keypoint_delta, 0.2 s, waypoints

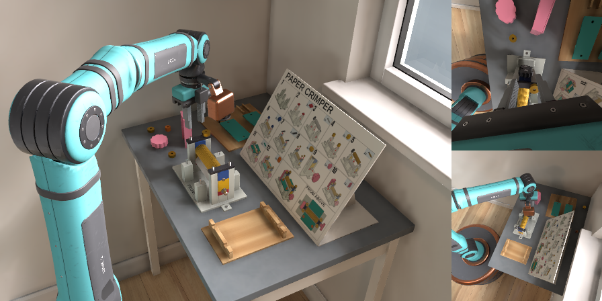R -91 743 1139, 1 100 -1, 71 0 71, 37. Camera 903, 0 60 80, 100 0 0

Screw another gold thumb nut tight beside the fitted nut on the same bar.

R486507507524500486474500515
